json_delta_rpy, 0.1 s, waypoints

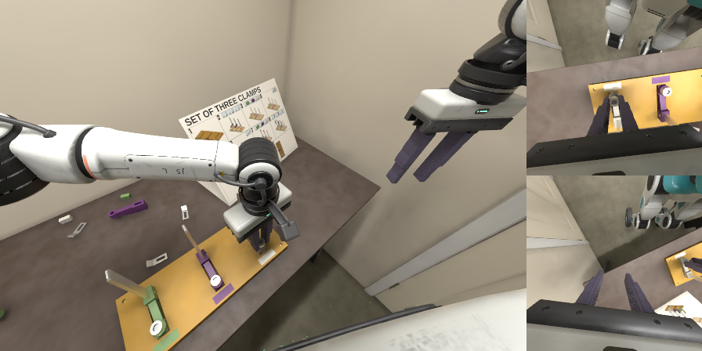R 339 -370 1068, 0 0 -100, 15 99 0, 50. L 342 -55 901, 0 0 -100, -45 89 0, 21. Base. Camera 149 -18 1338, 68 -15 -72, -22 -97 0

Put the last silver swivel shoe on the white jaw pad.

{"right": {"position": {"x": -0.4, "y": -0.1, "z": 0.2}}, "left": {"position": {"x": 0.0, "y": 0.0, "z": -16.1}, "grip": 0.00}, "base": {"forward": -0.3, "left": 0.0, "turn_left": 0.0}}
